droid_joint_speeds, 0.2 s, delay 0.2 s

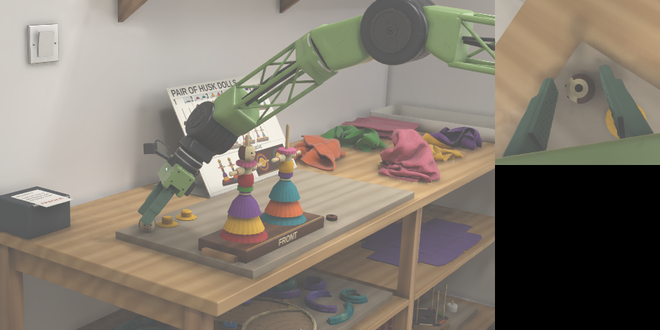R joints -6 79 47 47 34 -77, 1236 219 850, 40 45 -80, 74 -67 0, 50. Torso joints 816. Camera 95 1469 1389, 56 -80 -24, -81 -58 3

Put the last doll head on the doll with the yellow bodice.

[0.00, 0.03, -0.02, 0.00, 0.00, -0.01, 0.52, 0.000]
